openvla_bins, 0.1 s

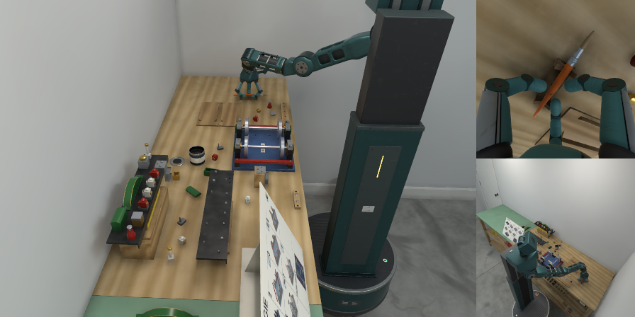R 53 -309 1889, -1 81 58, -4 58 -81, 32, tips 0 -25 136, 21 12 136, -21 12 136. Base. Camera 854, 1 -81 -58

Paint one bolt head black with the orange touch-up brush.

128 128 128 128 128 128 45 128 132 128 125 127 127 131 126 128 128 128 128
